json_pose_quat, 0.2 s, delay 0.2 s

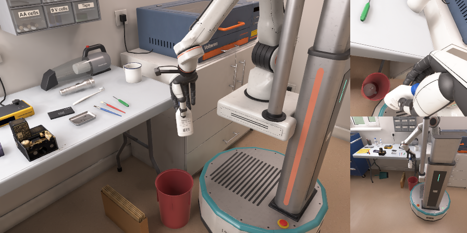R 249 341 736, -17 3 -98, 82 -54 -16, 32, tips 22 41 176, 30 93 178, 6 94 178, -17 88 173, -39 92 155. Camera -401 1075 1279, 59 -63 -50, -74 -67 -2
{"arm": {"position": [0.249, 0.341, 0.736], "rotation": [0.054, -0.876, -0.474, 0.070], "gripper": 0.032, "thumb": [0.022, 0.041, 0.176], "index": [0.030, 0.093, 0.178], "middle": [0.006, 0.094, 0.178], "ring": [-0.017, 0.088, 0.173], "little": [-0.039, 0.092, 0.155]}}

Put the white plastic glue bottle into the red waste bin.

{"arm": {"position": [0.231, 0.335, 0.637], "rotation": [0.063, -0.851, -0.514, 0.083], "gripper": 0.017, "thumb": [0.024, 0.063, 0.170], "index": [0.030, 0.079, 0.174], "middle": [0.006, 0.085, 0.175], "ring": [-0.017, 0.089, 0.173]}}
